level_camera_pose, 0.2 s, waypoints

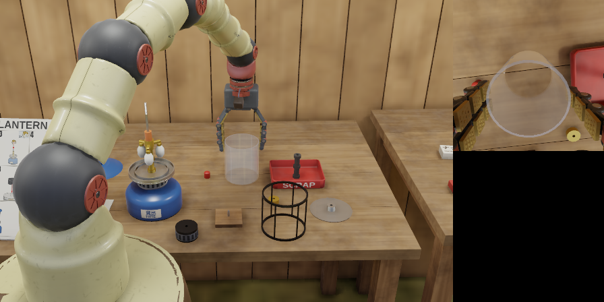R 34 719 1355, 1 100 0, 100 -1 -7, 99. Base. Camera 825, -1 48 88, 100 1 0
R509680589501600500600499493099 B500500500

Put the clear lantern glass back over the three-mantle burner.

R509680589500600500600500493091
